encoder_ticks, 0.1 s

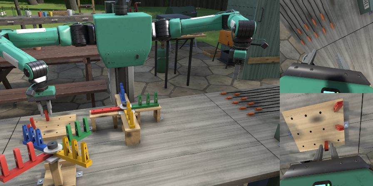R joints 105 82 -116 121 -95 79 40, 441 -431 59, 0 -1 -100, -1 -100 1, 24. L joints 116 70 -111 101 -81 92 -100, 544 458 195, 0 0 -100, 78 -63 0, 68. Torso joints 570. Base. Camera 1353 -202 566, -87 21 -44, 24 97 -1
3243,2979,723,3426,972,2948,2499,24,3366,2850,787,3198,1124,3095,916,68,570,0,0,2048

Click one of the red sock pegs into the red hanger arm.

3243,2981,723,3430,967,2946,2502,0,3366,2850,786,3198,1124,3095,916,68,570,0,0,2048
